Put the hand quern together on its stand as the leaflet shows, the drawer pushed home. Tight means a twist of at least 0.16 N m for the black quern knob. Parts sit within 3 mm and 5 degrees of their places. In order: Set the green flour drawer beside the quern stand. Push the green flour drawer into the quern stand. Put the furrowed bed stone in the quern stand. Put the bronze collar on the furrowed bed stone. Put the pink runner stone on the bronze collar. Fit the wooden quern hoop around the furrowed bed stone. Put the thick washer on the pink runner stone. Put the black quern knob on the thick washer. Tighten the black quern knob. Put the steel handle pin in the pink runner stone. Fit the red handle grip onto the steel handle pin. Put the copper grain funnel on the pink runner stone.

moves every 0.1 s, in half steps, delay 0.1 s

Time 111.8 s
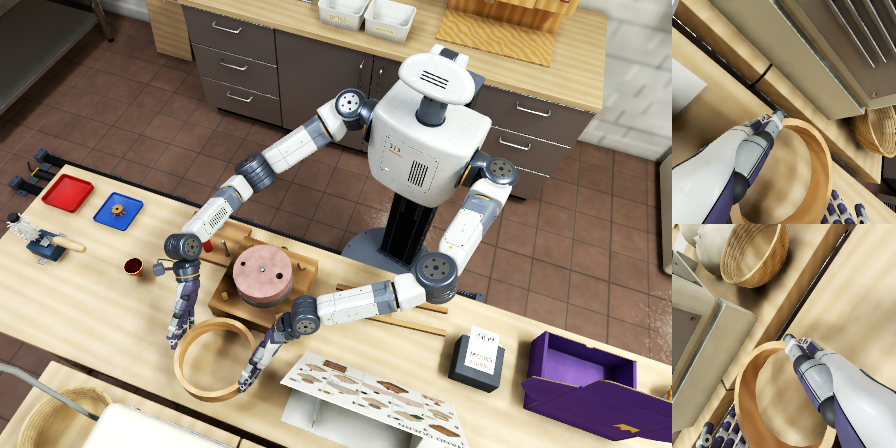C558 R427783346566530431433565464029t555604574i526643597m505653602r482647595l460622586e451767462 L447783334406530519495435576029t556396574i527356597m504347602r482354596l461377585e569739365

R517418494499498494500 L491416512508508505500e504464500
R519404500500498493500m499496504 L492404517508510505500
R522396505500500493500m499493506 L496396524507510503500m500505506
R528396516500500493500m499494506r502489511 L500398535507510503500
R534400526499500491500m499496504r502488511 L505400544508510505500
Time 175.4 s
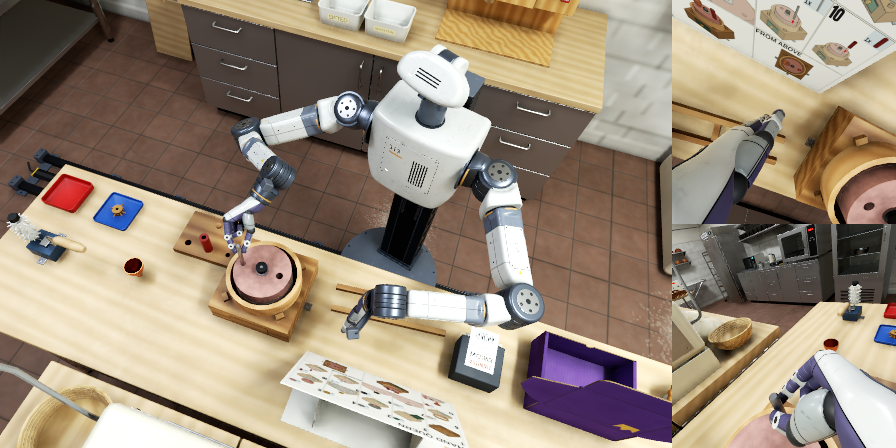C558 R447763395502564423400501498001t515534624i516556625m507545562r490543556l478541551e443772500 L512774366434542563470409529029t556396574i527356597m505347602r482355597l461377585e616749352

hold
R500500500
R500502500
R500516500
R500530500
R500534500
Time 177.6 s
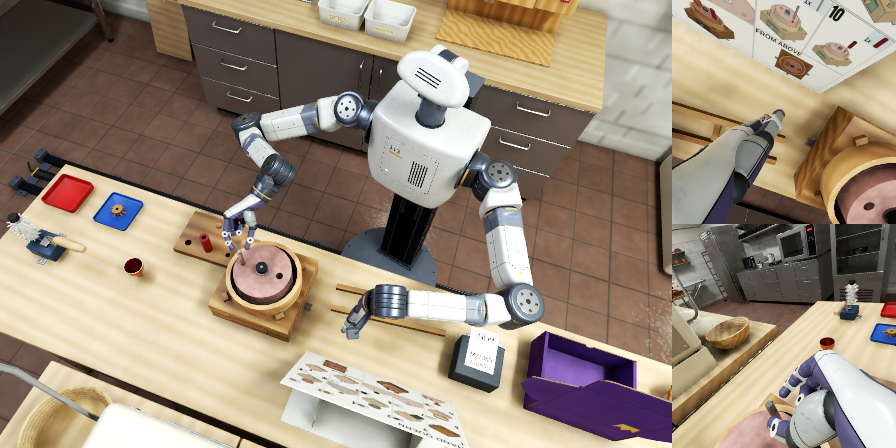C558 R447761399502563423400501498013t515527624i515567626m507544570r490541563l479539557e442769505 L512774366434542563470409529029t556396574i527356597m505347602r482355597l461377585e616749352

R500480511r500500502
hold
Rm499501502r500499501l501500501
Rr500499501
hold
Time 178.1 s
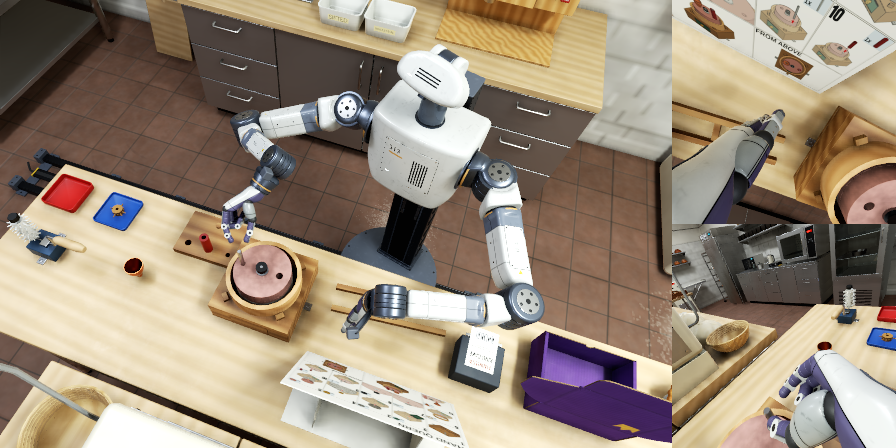C558 R447759401502564423400501498013t515527624i515567626m506543574r490541565l479539559e442768505 L512774366434542563470409529029t556396574i527356597m505347602r482355597l461377585e616749352

Rr500500501
Rt500499500i500502500m500500501
Rt500491502i500511502m500501512
Rt500477502i502524502m499512532
Rt500467499i506531499m498540546
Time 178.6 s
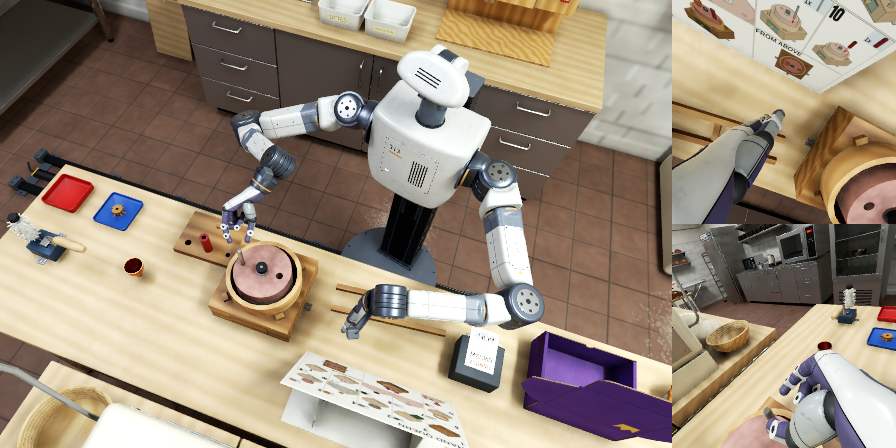C558 R447759401502564423400501498029t515518626i515579628m506544589r490540566l479539559e442768505 L512774366434542563470409529029t556396574i527356597m505347602r482355597l461377585e616749352

Rt501470497i506526497m500559537
Ri507516497m501545517
Rm502527502
hold
Ri500501500
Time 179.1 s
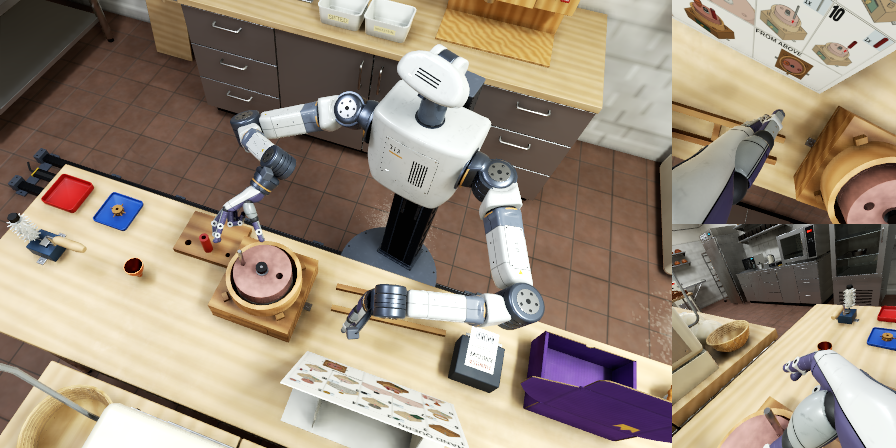C558 R447759401502564423400501498096t515488623i524604625m506604625r490540566l479539559e442768505 L512774366434542563470409529029t556396574i527356597m505347602r482355597l461377585e616749352

R501498499501494501500t500511501i500488500m500488500
R501494496504484507500
R503490494506472514500t499515501i500488500m500488500
R506486492508458520500t499512500i500488500m500488500
R510486487511444526500t500513500i500486500m500488500
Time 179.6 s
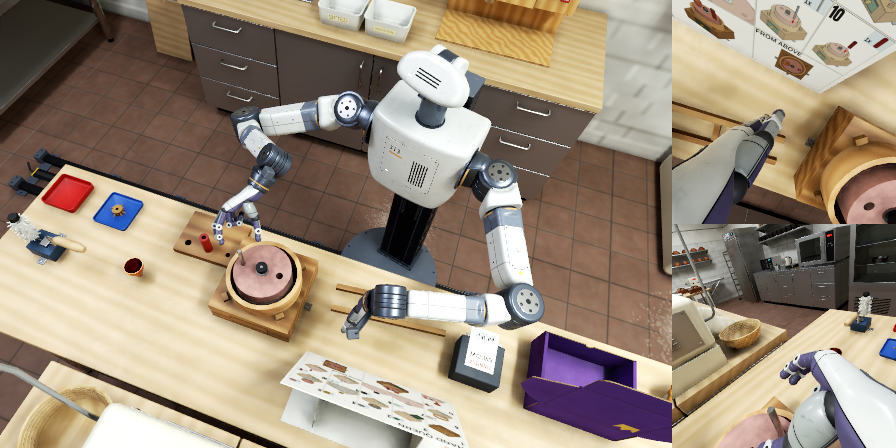C558 R448757399511567427403493479070t515504625i524589625m506590625r490540566l479539559e441765509 L512774366434542563470409529029t556396574i527356597m505347602r482355597l461377585e616749352

R511486486514436531500t500512500i500488500m500488500
R513488485514432534500t500511500i500495500m500494500
R513494482513432533500t500503500i500496500m500495500
R513498482514432531500t500502500m500496500
R516504482515430533500t500503500m500498500
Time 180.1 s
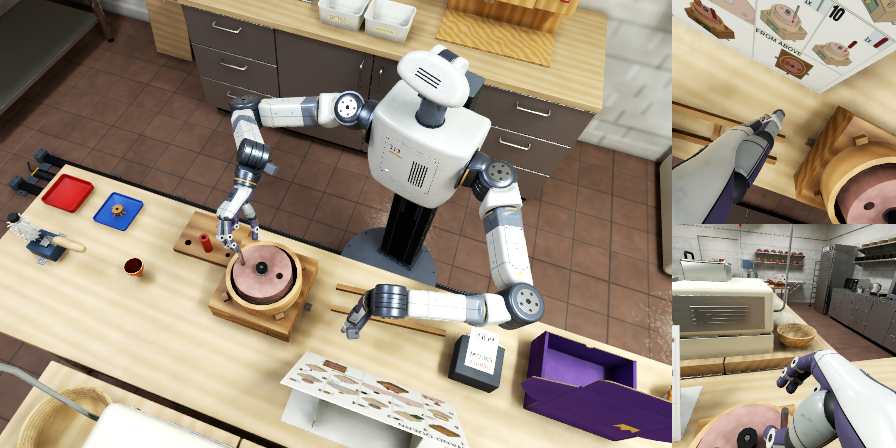C558 R452756396527581448436475428046t515516624i524576625m506577625r490540566l479539559e440760513 L512774366434542563470409529029t556396574i527356597m505347602r482355597l461377585e616749352

R516506482514430534500t501519497i499491499m500491498r500500498l500500498
R517512480514430534500t500507499i500497500m500496499r500500499l500499500
R518514482514430534500t500497500i500502500m500501500r500500501
R518516482515430533500r500500501l500500501
R518520482515432533500m500503501
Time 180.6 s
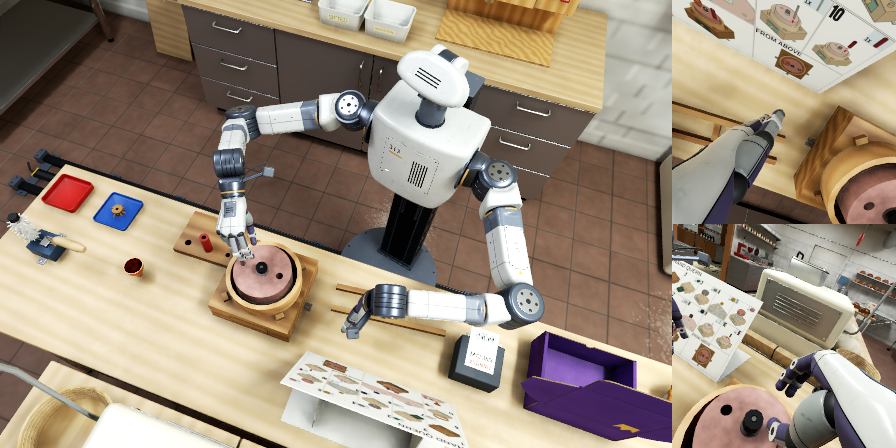C558 R456759393525594477497477403039t515521624i523575625m506574625r490540566l479539559e439759499 L512774366435542563470409529029t556396574i527356597m505347602r482355597l461377585e616749352

R520528483514430534500
R520534483514430534500
R520538483513432533500
R517542486513444527500
R513548490508460520500e507500468
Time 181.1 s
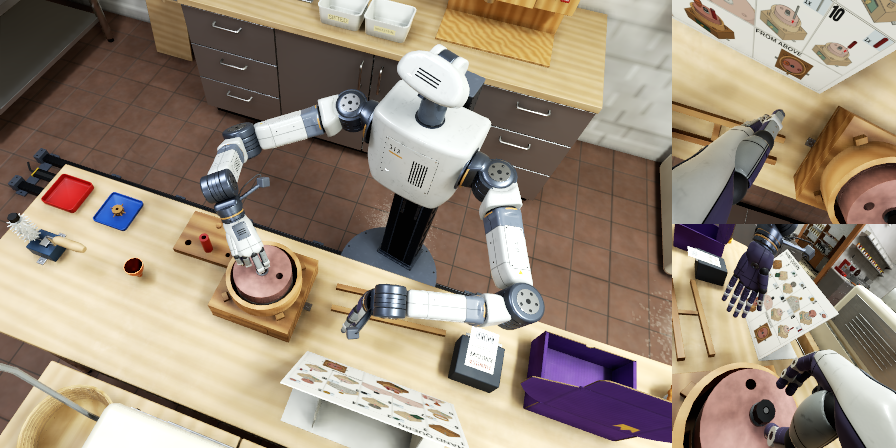C558 R460768389505600498556496417042t515519624i524576625m506575625r490540566l479539560e441759480 L512774366435542563470409529029t556396574i527356597m505347602r482355597l461377585e616749352

R507548496506478511500
R500542500
R499530501
hold
hold
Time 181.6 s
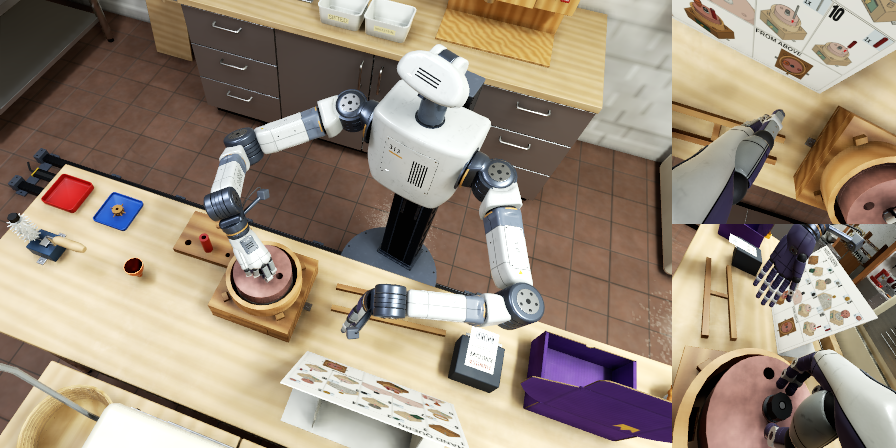C558 R461777389500600501564501423042t515519624i524576625m506575625r490540566l479539560e442761479 L512774366435542563470409529029t556396574i527356597m505347602r482355597l461377585e616749352

hold
hold
R500500500t500506500i500496500m500495500
hold
Ri500496500m500495500
Rt500504500i500496500m500495500
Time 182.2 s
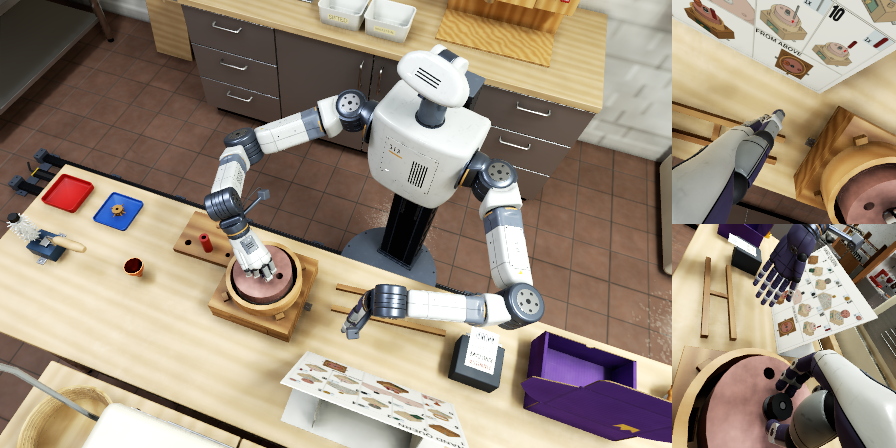C558 R461777389500600501563500423032t515524624i523572625m506570625r490540566l479539560e442761479 L512774366434542563470409529029t556396574i527356597m505347602r482355597l461377585e616749352

Rt500503500i500496500m500495500
Rt500499500i500496500m500495500
Rt500498500i500496500m500498500
Ri500496500m500500499
Ri500496500
Rt500505499i500499499m500497499
Rt501515497i499494498m500492498r500500498l500500498
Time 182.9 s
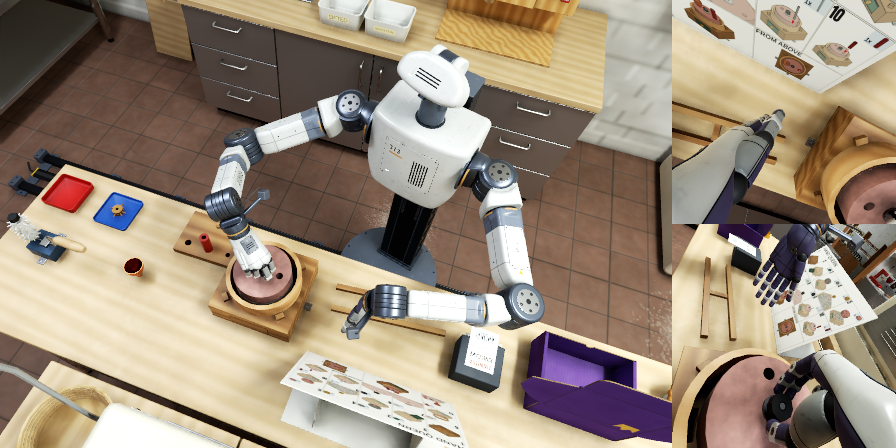C558 R461777389500600501563500423027t515524624i524566625m506566625r490540566l479539560e442761479 L512774366434542563470409529029t556396574i527356597m505347602r482355597l461377585e616749352

Rt502524493i499490497m500488496r500500497l501500497
Rt503526492i498487496m500487495
Ri498487496m499487495r500500497l501501497
R501500501499504501500r500500497
R500500500499508501500t503526491i498487496m499487495l500500498
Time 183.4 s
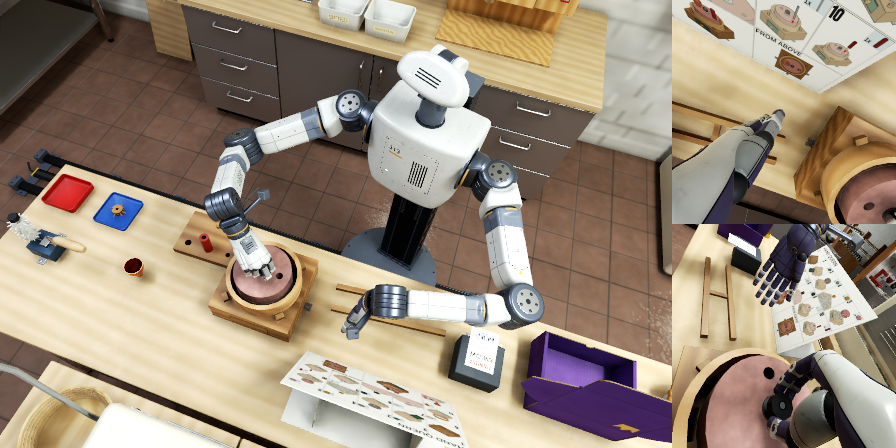C558 R461777389500600500562500422023t514527624i523565625m506564625r490540561l479540555e442761480 L512774366435542563470409529029t556396574i527356597m505347602r482355597l461377585e616749352

R500500500500514500500i498487496m500487495r500500497l500500498
R500500500500520500500t504528489i498486495m500486494l500500498
R500500500500526500500t505532488i498484495m500484493r500501497l500501498
R500500500500530500500t506534486i498483494m499483492l500501498
R499500499500530500500t508534486m499482492
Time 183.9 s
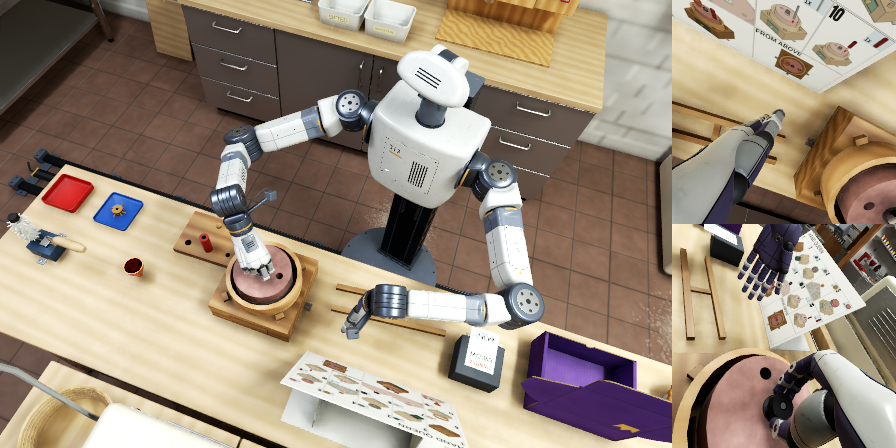C558 R461777389500600500545500411021t510527624i524563625m506564625r491541557l479541552e441761483 L512774366434542563470409529029t556396574i527356597m505347602r482355597l461377585e616749352

R499500499500526500500r499501499l500501499
R499498499500522500500
R499498499500514500500t512534486r499501499
hold
Rt515534486r500501499
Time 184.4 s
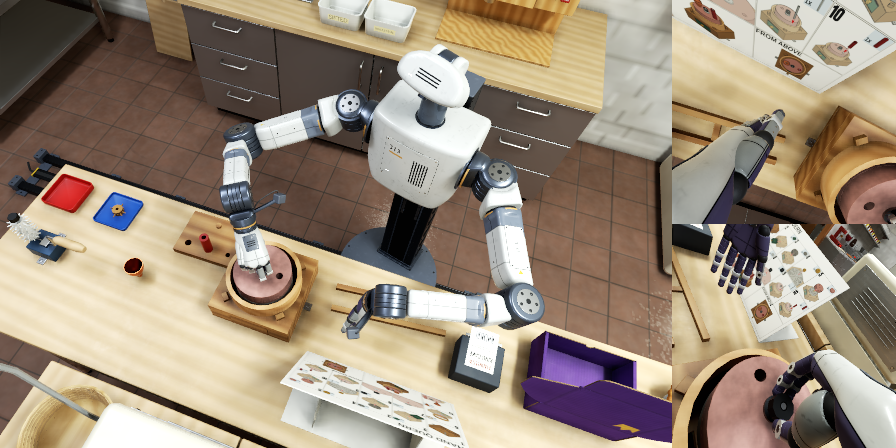C558 R461777389500600500534500406021t509527624i525562625m506565625r490543556l478542551e441761484 L512774366434542563470409529029t556396574i527356597m505347602r482355597l461377585e616749352

hold
Rt512527491i497489496m499486494
Rt504509498i499496499m500495498
R497496500500502500500t500499500i500501500m500501500r500499500
R497486500t500497500i500503500m500503500
R497476500t500495500i500505500m500505500
R500464500t503489500i500512500m500512500r500499504l501498502
R503456500t505492500i499512500m500509500l501497503
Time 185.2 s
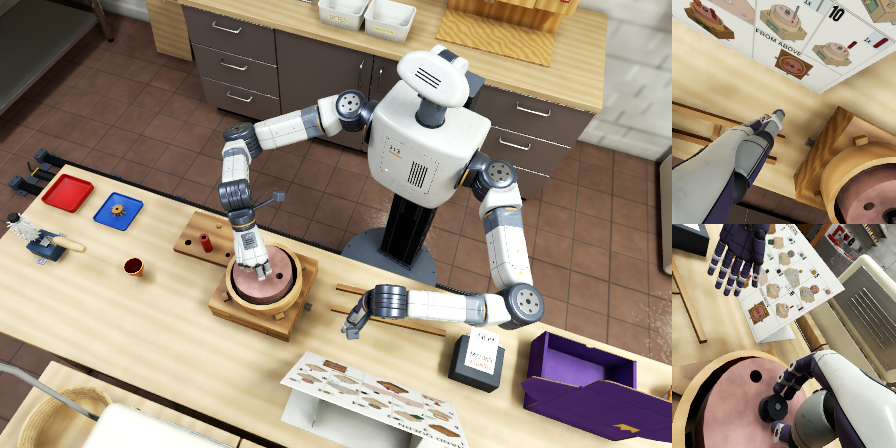C558 R461772389500600500534500406034t509521624i525569625m507572625r490541557l478541552e440759483 L512774366435542563470409529029t556396574i527356597m505347602r482355597l461377585e616749352

R503454500i499507500m500505500r500499507l500498505
R500458500t503500500
R500474500t502501501r500500504l500500503
R500490500r500500502
Rr500500502l501500502
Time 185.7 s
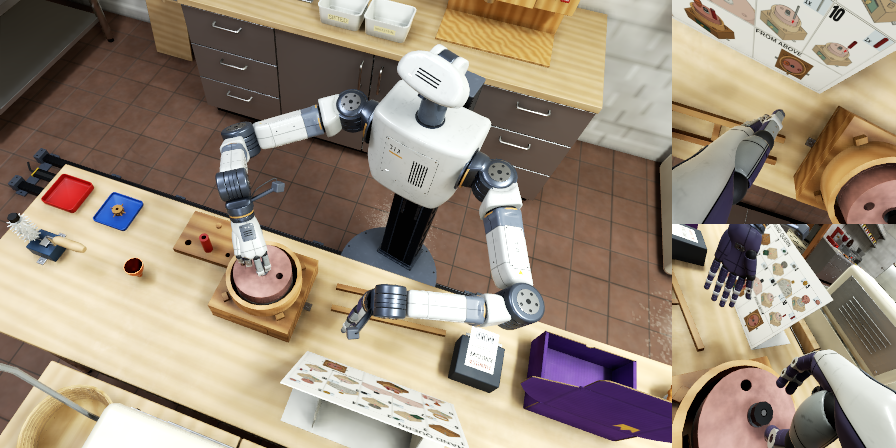C558 R461764389500600500534500406044t514517625i524577625m507577625r490540565l478539558e440756481 L512774366435542563470409529029t556396574i527356597m505347602r482355597l461377585e616749352

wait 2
Rt501497500i499504501m499495498l500500501
Rt500488501i496514502m498480487
Rt500478500i494523500m499472471
Rt500475499i494523498m501474458
Rt501482498i495515497m502487465
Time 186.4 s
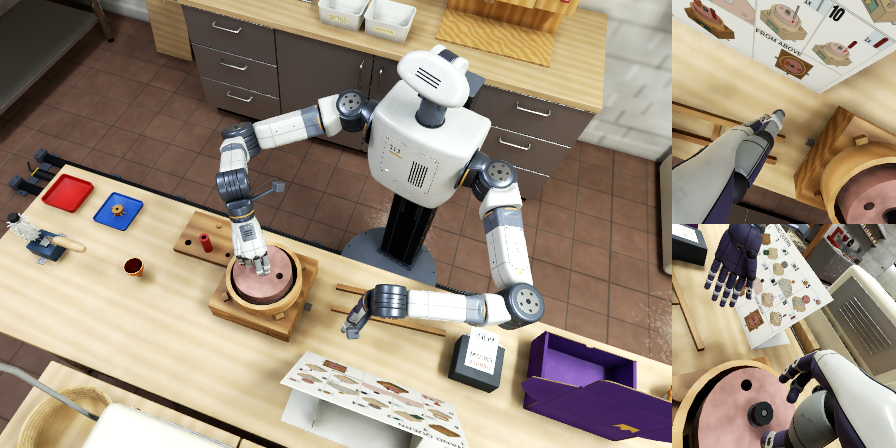C558 R461764389500600500534500406057t515501625i519595626m505551603r490540566l479539559e440756481 L512774366434542563470409529029t556396574i527356597m505347602r482355597l461377585e616749352

Rm501496483
Rt500497499m500499494
Ri499500500m500500496
R499498501500502500500t499510501i499494502
R490486507500506500500t500516502i500488502
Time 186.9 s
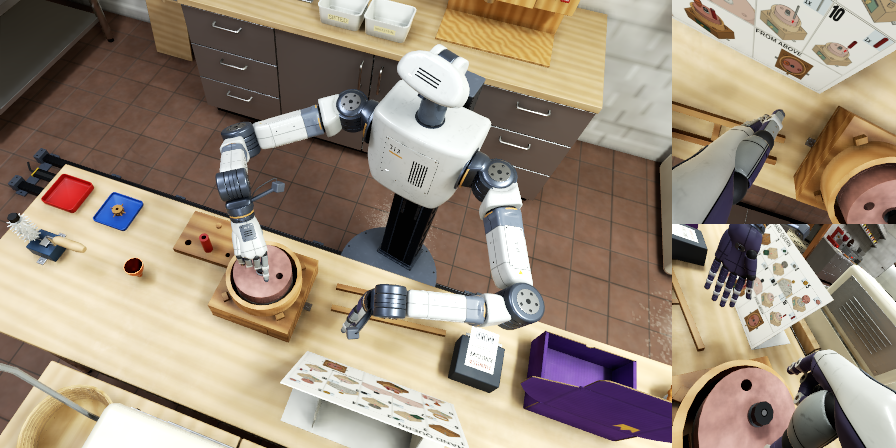C558 R461764389500600500534500406071t515488623i515606624m506543575r490540566l479539559e440756481 L512774366434542563470409529029t556396574i527356597m505347602r482355597l461377585e616749352

R480470514500514503500t500515501i500488501
R463452525501526504500t500511500i500489500
R447442535501538507500t500510500i500490500
R433444546501548507500t500511500i500488500
R425460552501554507500t500505500i500489500e490466549
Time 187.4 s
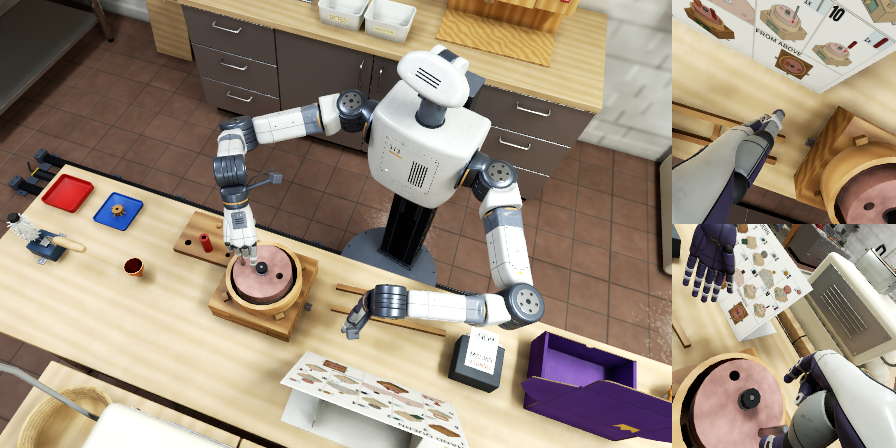C558 R452754394497600501513502401040t515510625i515587626m506544574r490540566l479539559e438749486 L512774366434542563470409529029t556396574i527356597m505347602r482355597l461377585e616749352

R418490556503558509500t500503500i500496500
R418520556504560510500t500502500i500497500
R423546553503556509500
R428560549503552509500t500502499i500495499
R435572542503546509500t501515497i501483497m500500498r500500498l500501499
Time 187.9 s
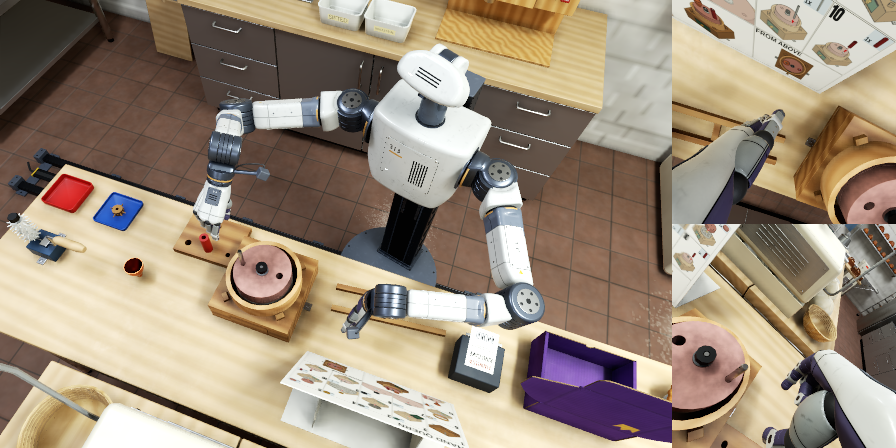C558 R432757409492599506463503407030t515515625i515578626m506544574r490540566l479539559e437748502 L512774366434542563470409529029t556396574i527356597m505347602r482355597l461377585e616748352

R443582536501540507500t500501500i499500500m500500501r500500501l501500500
R450592532503536506500i500505501m500500501r500500501
R456592529501532504500r500500501l500500501
R462588527501528504500t500497500i500503500
R465584524501526504500
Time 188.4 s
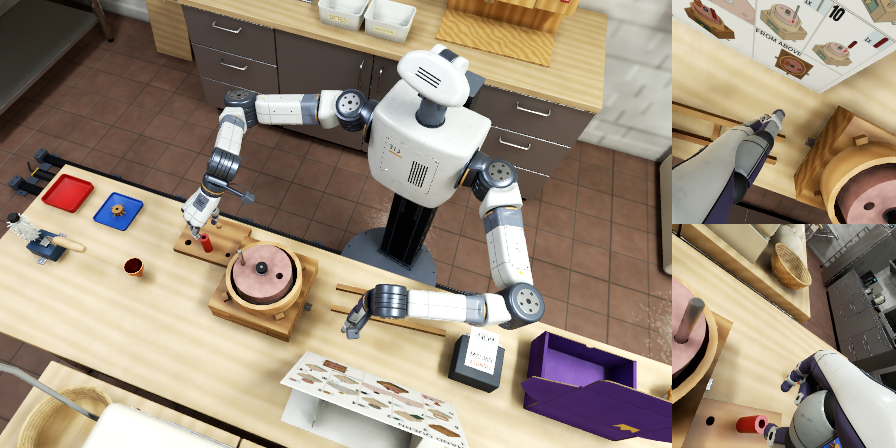C558 R418778418490599511434502425028t515517625i515577626m506544574r490540566l479539560e439753512 L512774366434542563470409529029t556396574i527356597m505347602r482355597l461377585e616748352

R473566518501520504500
R482546513500512503500
R491524506500506503500
hold
hold
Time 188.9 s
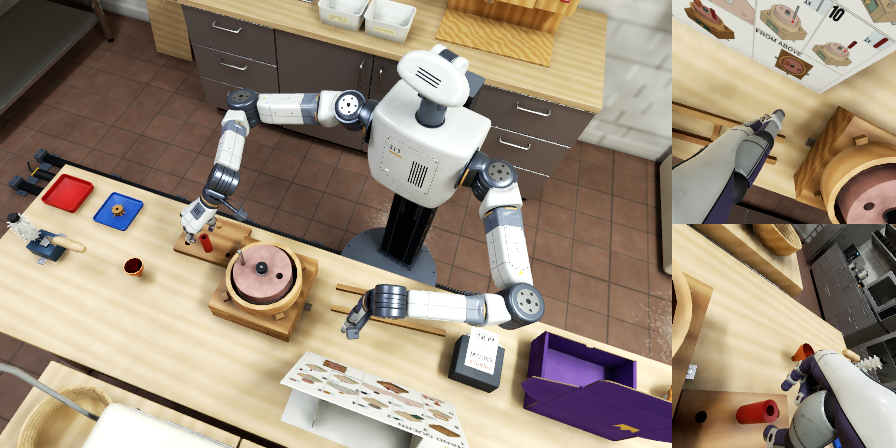C558 R413791421489598513425500434029t515517624i515577625m506544574r490540566l478539560e440756514 L512774366434542563470409529029t556396574i527356597m505347602r482355597l461377585e616748352

hold
hold
R499510501e499492504
R499522501e500498506
R497536503
R499542501
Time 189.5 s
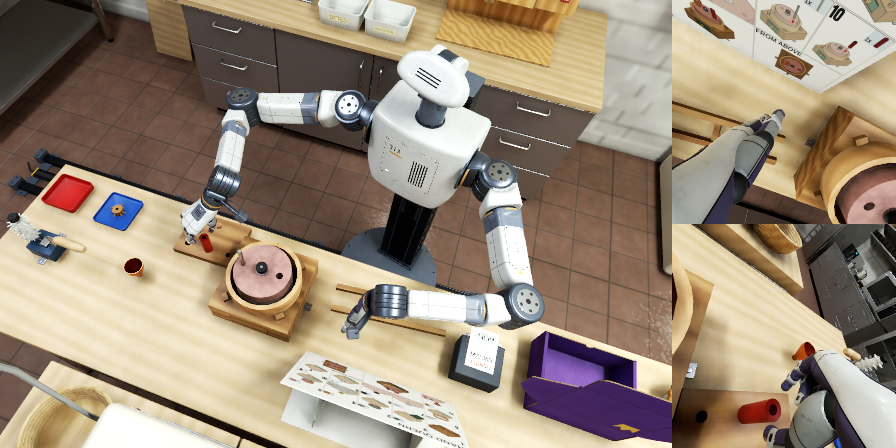C558 R413794421488598513425500434029t515517624i515577625m506544574r490540566l478539560e440756515 L512774366434542563470409529029t556396574i527356597m505347602r482355597l461377585e616749352

R499538501
R499526501
R500514500
hold
hold
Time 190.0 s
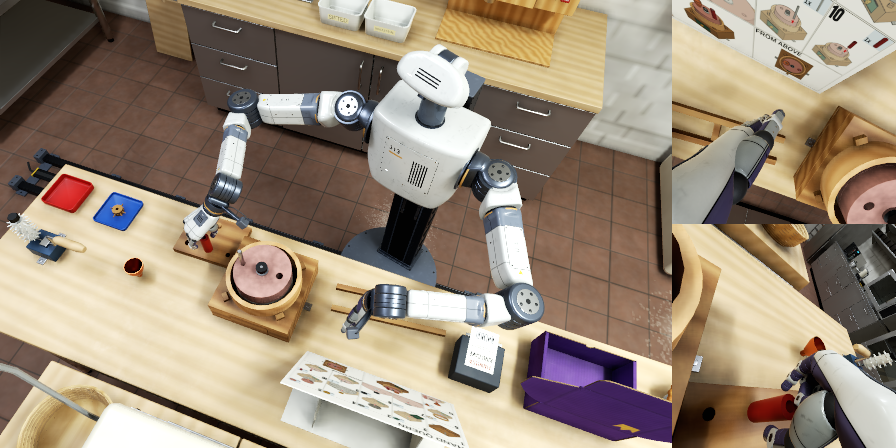C558 R413801422488598513425500434029t515517624i515577625m506544574r490540566l478539560e440757515 L512774366434542563470409529029t556396574i527356597m505347602r482355597l461377585e616749352

hold
Rt500506500i500495500
hold
Ri500495500
Rt500504500i500495500
Rt500504500i500495500
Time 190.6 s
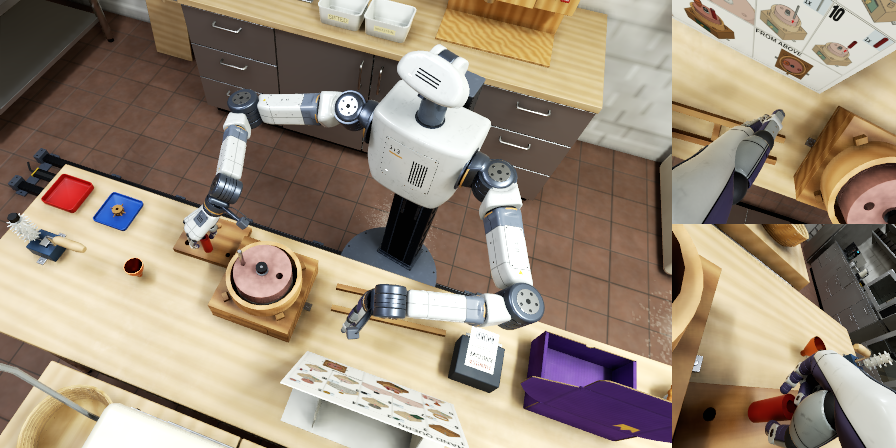C558 R413801422489598513425500434020t515523624i515571625m506544574r490540566l478539560e440757515 L512774366435542563470409529029t556396574i527356597m505347602r482355597l461377585e616749352

Ri500495500
Rt500504500i500495500
Rt500504500i500495500
Rt500504500i500495500
Rt500503499i500497499
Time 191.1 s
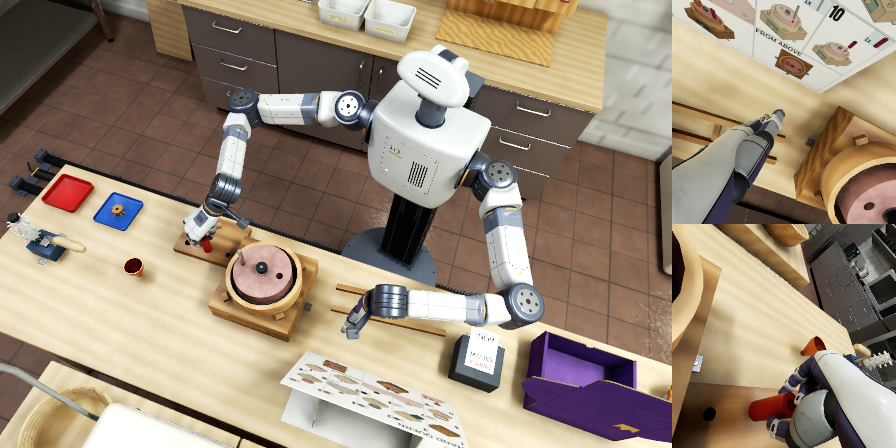C558 R413801422489598513425500434013t515527625i515565626m506544574r490540566l478539560e440757515 L512774366434542563470409529029t556396574i527356597m505347602r482355597l461377585e616749352

Rt501510497i502490497m500500498r500500498l501500498
Rt502518495i503483494m500500497r500500497
R500490500t502519494i503481493m500500497r500500497l501500497
R500470500t501519494m500500497r500500497
R506446497499498499500m500500497r500500497l501500498
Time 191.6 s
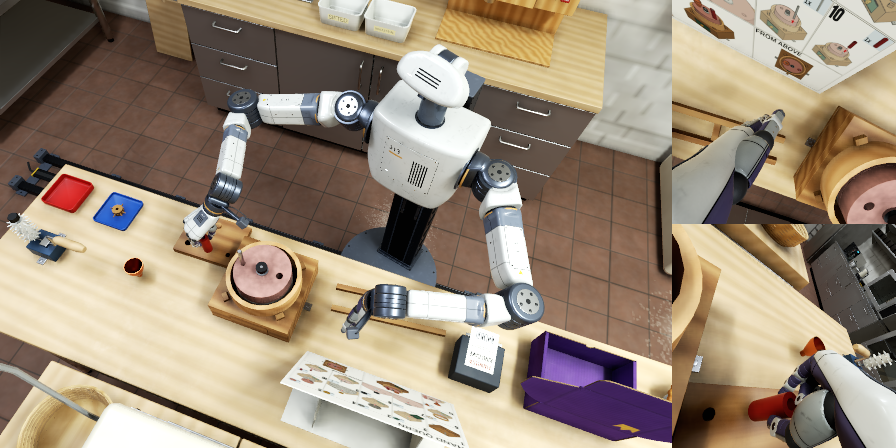C558 R413799422489598513425500434010t516529624i516564625m507544571r490540563l479539557e440757515 L512774366435542563470409529029t556396574i527356597m505347602r482355597l461377585e616749352

R513426490499496499500i503481494m500500497r500500497l500500498
R528418478500492500500m500500497r500500497l500500498
R545416461501486501500
R557418452500482500500m500500497r500501497l500501498
R560418449500482500500e492482438
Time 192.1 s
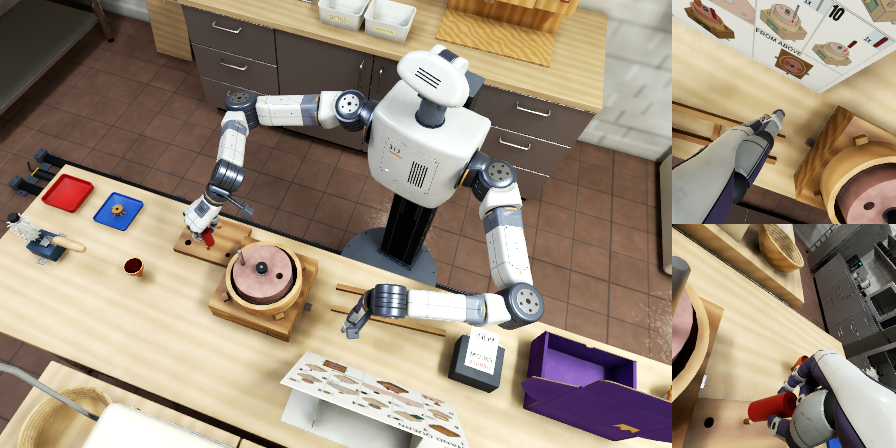C558 R421779415488599512431500427010t515529624i516564625m507544567r490540559l479540554e438754507 L512774366435542563470409529029t556396574i527356597m505347602r482355597l461377585e616749352

R563418449500482500500m500500497l500501498
R563418449500482500500t502518494r499501498l500501498
R560418449500482500500
R560418449500482500500m500501498r500501499l500501499
R560420449500484500500
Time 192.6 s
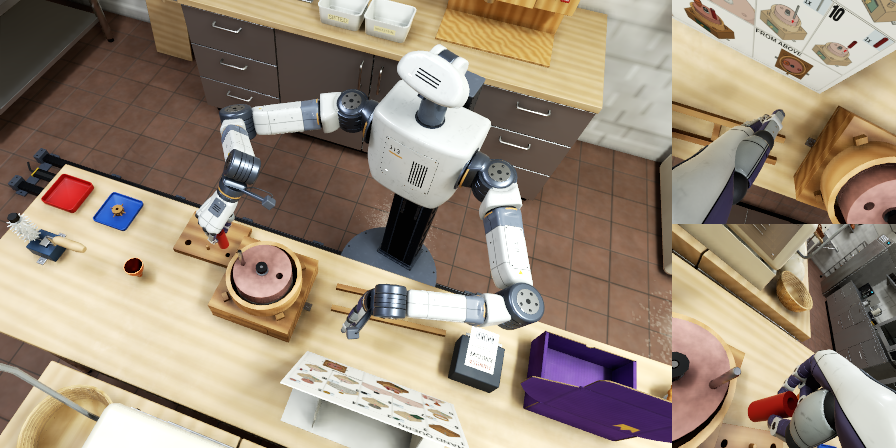C558 R436758402486598509444500417010t515529624i516564625m507544563r490542556l478541551e438748489 L512774366435542563470409529029t556396574i527356597m505347602r482355597l461377585e616749352

R561422451501484499500m500501499r500502499
R548446461500486500500
R533482473500490500500
R516508487
hold
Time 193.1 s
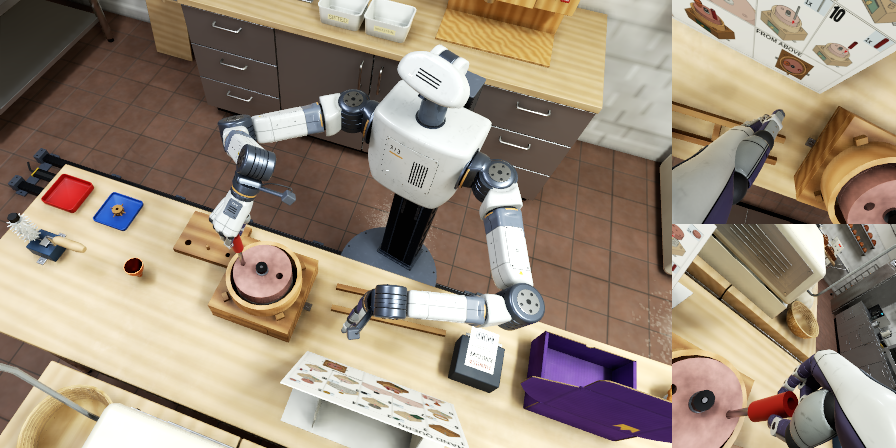C558 R447747393485598508452500412011t515529624i516564625m507545562r490543555l478542551e440743476 L512774366434542563470409529029t556396574i527356597m505347602r482355597l461377585e616749352

R500504500
hold
hold
R501506501497500503500
R501510504493498504500
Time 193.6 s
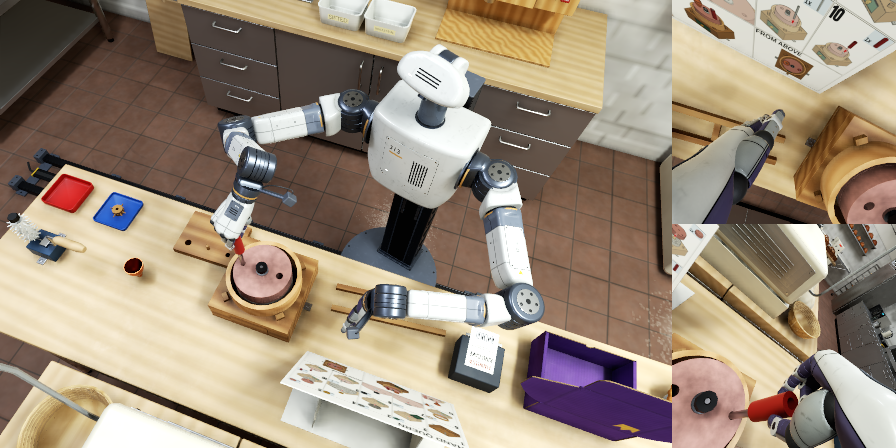C558 R447748393484598508452499412011t515529624i516564625m507545562r490543555l478542551e440744476 L512774366434542563470409529029t556396574i527356597m505347602r482355597l461377585e616749352

R501512504
R500512503497500503500
R500514500
R500516500e497502511
R500512500t503518495
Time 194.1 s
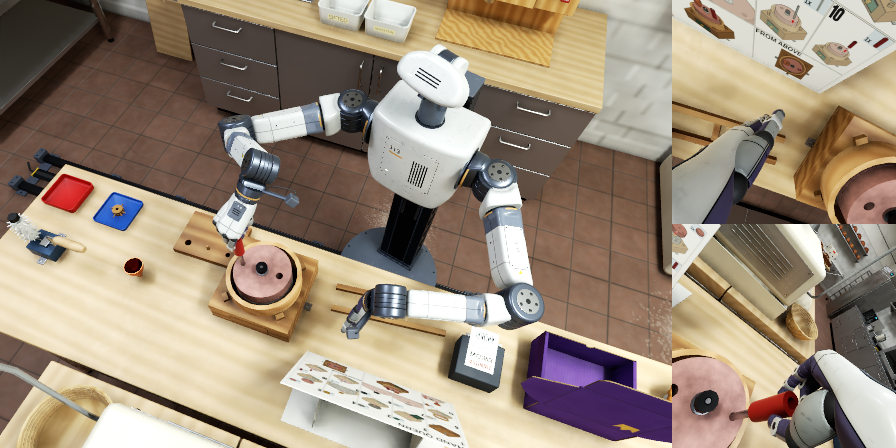C558 R448751393482598504453495412010t515529624i516564625m507545562r490543555l478542551e439746479 L512774366434542563470409529029t556396574i527356597m505347602r482355597l461377585e616749352

hold
hold
hold
R499514499t504528489i504471487m500500501r500500501e500500506
R499522499t506537483i507463480e499500510
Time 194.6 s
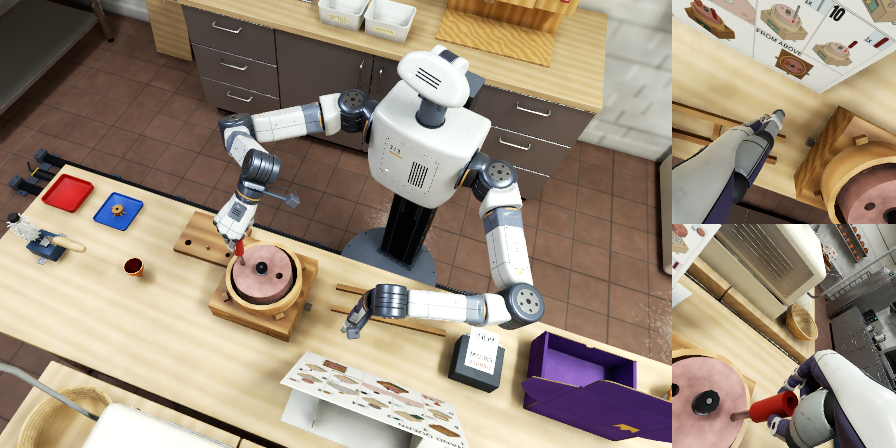C558 R448751393482598504453495412010t515529624i517564625m507545563r490543556l478542551e439745480 L512773366434542563470409529029t556396574i527356597m505347602r482355597l461377585e616748352

R497526500t506538482i507462479e499506510
R496532501t506538482
R497528500i508463480m500500499r500500499
R497526500
R497532500
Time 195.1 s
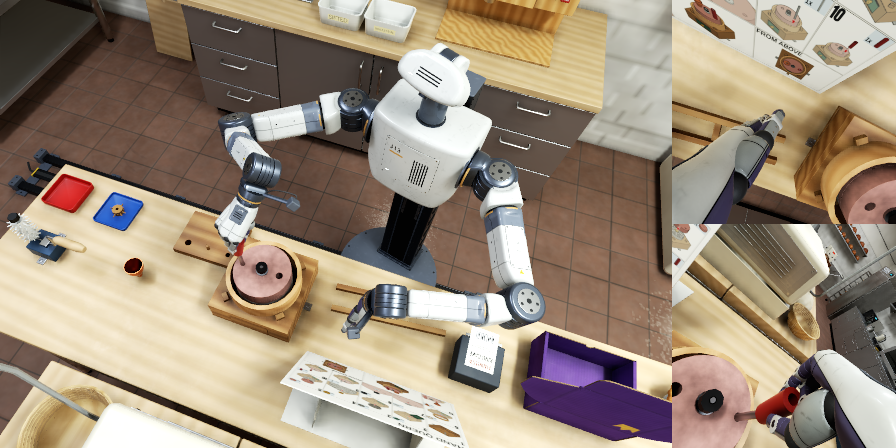C558 R448755393482598504453495412010t517529624i515563625m507545562r490543556l478542551e439746481 L512773366434542563470409529029t556396574i527356597m505347602r482355597l461377585e616748352

R494536500
R494540500t503539481
R492544500
hold
R492542500
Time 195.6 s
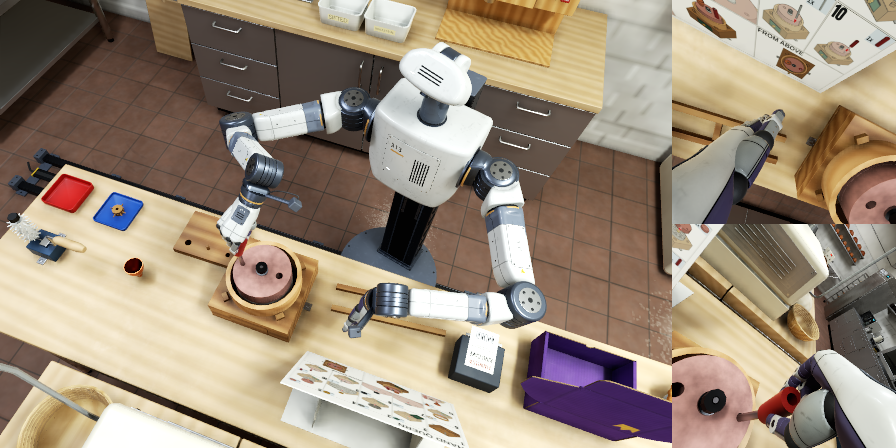C558 R448755393481598502453493412010t518529624i515562624m507546560r490543556l478542551e439747482 L513773367434542563470409529029t556396574i527356597m505347602r482355597l461377585e616748352

hold
hold
R490546499
R490550499
R490554499
R489556500
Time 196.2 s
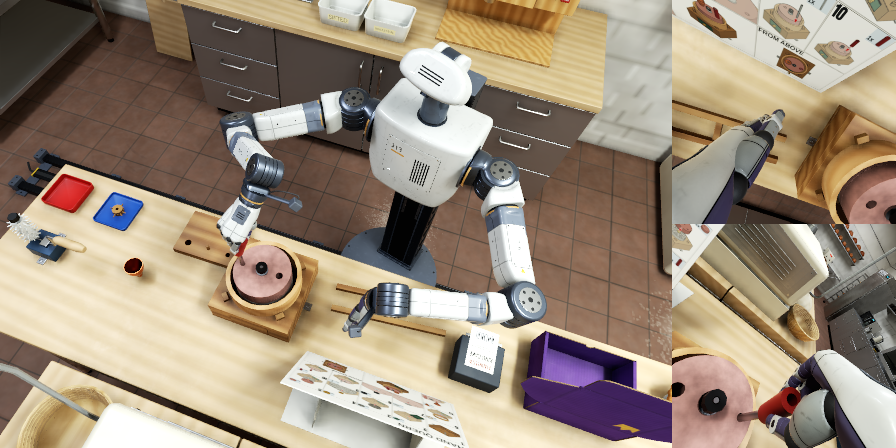C558 R449756393481598502453493412010t517528624i515562624m507545559r490543556l478542551e439748482 L513773367434542563470409529029t556396574i527356597m505347602r482355597l461377585e616748352

R487560499
R487564499
R487566499
R486562497
R492532500
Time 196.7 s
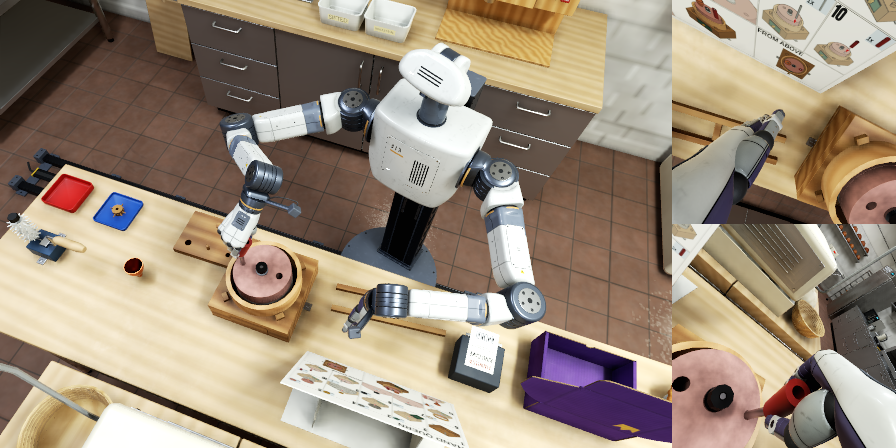C558 R447763393482598504453495412011t518527624i516561624m507545562r490543556l478542551e439750483 L512774366435542563469409529029t556396574i527356597m505347602r482355597l461377585e616748352

R501520504
R503520503
R499524499
R497528497
R499530499
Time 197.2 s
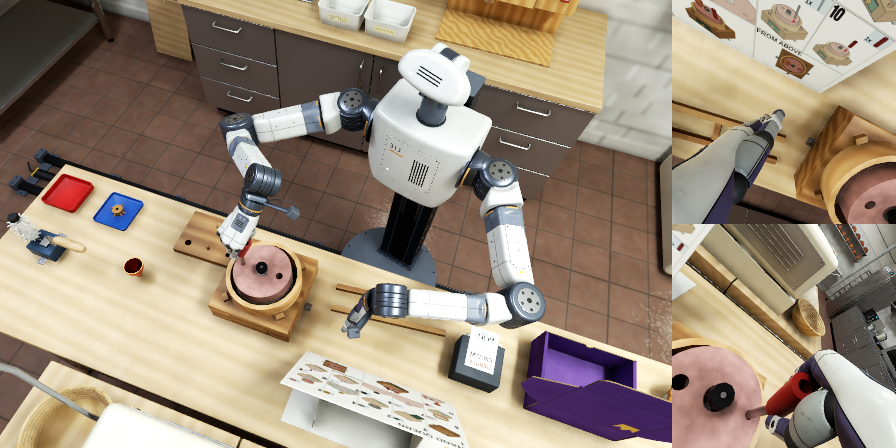C558 R447764393482598504453494412010t518528624i516561624m507545562r490543556l478542551e439751484 L512773366434542563470409529029t556396574i527356597m505347602r482355597l461377585e616748352

R500530500
R499520499
R509514497t504528486i506474485
R513514496i505476486
R511516494t507526487i506475486
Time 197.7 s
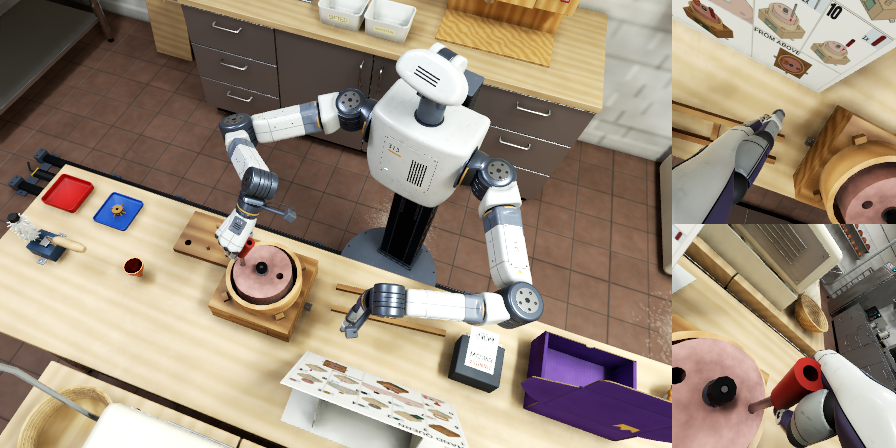C558 R446768394483598504452495412000t515542620i517550621m507545562r490543556l478542551e439753486 L512773367435542563470409529029t556396574i527356597m505347602r482355597l461377585e616748352

R511520494t508527486i506474485
R511522494i506473484
R513520493t508529485i506473483
R513518493t504531483i506472482
R514518494
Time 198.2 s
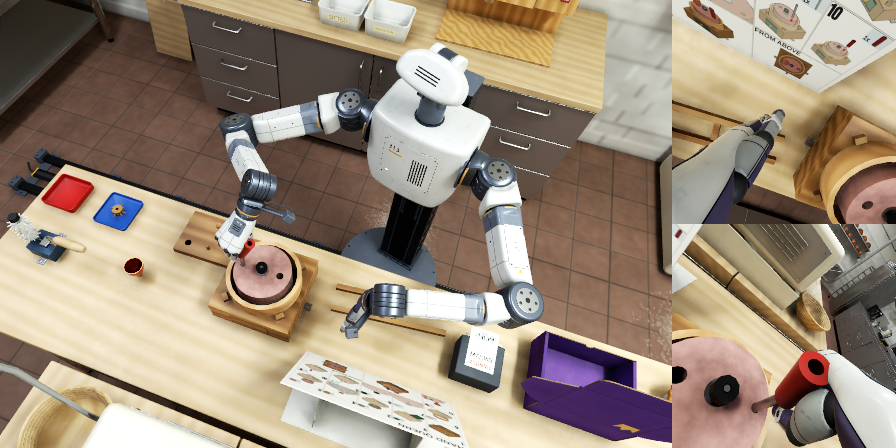C558 R445770394485599503452495412000t515541621i517550622m507545562r490543556l478542551e439754486 L512773367435542563469409529029t556396574i527356597m505347602r482355597l461377585e616748352

R514522494
R514524494t506531483i506471481
R514524494
R514524494i506470481
R514526494
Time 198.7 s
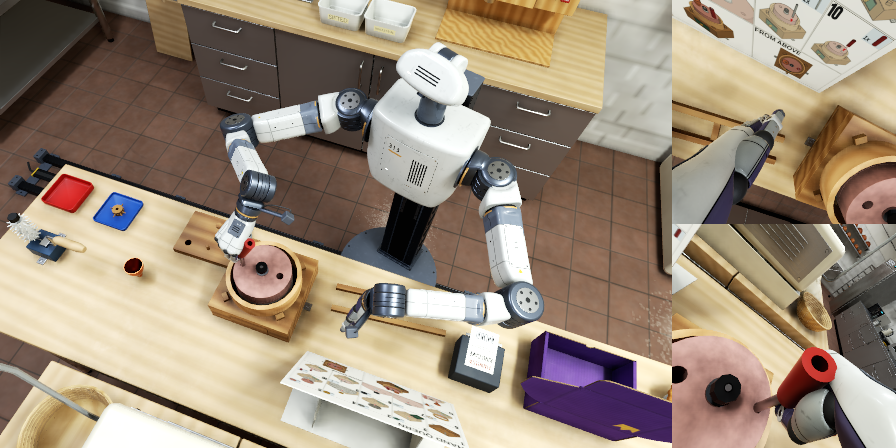C558 R445772394486599503452495413000t513543621i518550623m507545562r490543556l478542551e439755487 L512774367435542563469409529029t556396574i527356597m505347602r482355597l461377585e616748352

R516528493t507531482
R517526494i507469480
Rt506525487i505475485m500501498r499501498l500501499
Rt506517492i504483491l500501498
R503500494500500500500t505509496i503491496m500501497r500501498
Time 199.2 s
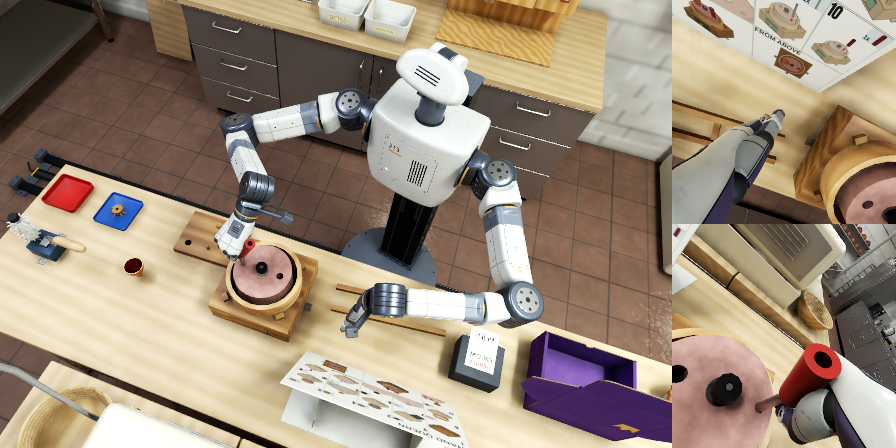C558 R445773394487599502451495413000t512542621i517549623m507546561r490544554l478543550e439755488 L511774367435542563469409529029t556396574i527356597m505347602r482355597l461377585e616748352

Rt503501499i501499500r500501498l500501498
R504500496t501499500i500502501m500500501r500501500l501500500
Rm500499503r500500502l501499502
Rt501500500m500499504r500499503
Rt503516493i503484492m500499505r500498504l501498503 Lt503502502i499502502m500501501
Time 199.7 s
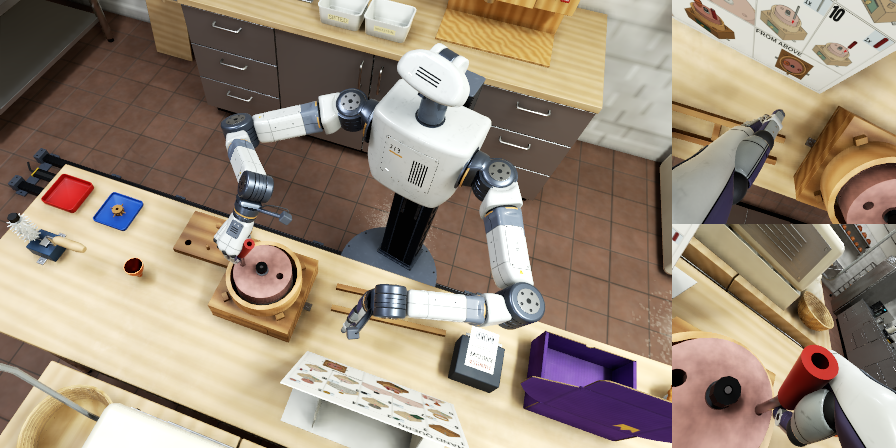C558 R445773393488599501451495413000t514539622i518552624m507545562r490543555l478542550e439755488 L512773366434542563470409529029t556396574i527356597m505347602r482355597l461377585e616748352

Rt505530484i506471482m500499503 Lt518519512i496510510m499523517r500509508l500502502
Rt506533481i508469479m500500501r500500501l500500501 Lt521547530i492522519m499569522r502546523l501518513
Rt507532482m500500499r500501499 Lt500575543i491529521m501599490r505590505l510560515
Rt508530483r500501498l500501499 Lt458590539i493527516m502579459r507589466l517579484
Rm500500499 Lt442572521i496518509m504539452r506555450l514559462
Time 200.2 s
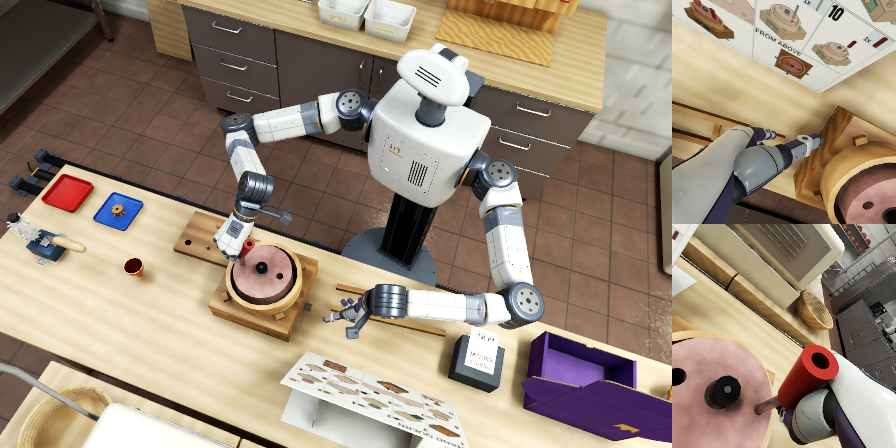C558 R445773393488599501451495413000t509546620i517548623m507545564r490543557l478542552e439755488 L512774366435542563470409529037t562469619i517386620m504447600r487445605l468439599e616748352

Rt510527484m500500499 Lt459540505l511523461
Rt509518489i505483487 Lt482519497l505502482
Rt509517490i505485488 Lt491507498r500500494
Rt508514493i505488491m500501498r499501498l500501499 Ll501500498
Rt506507498i503495496m500501497l500501498
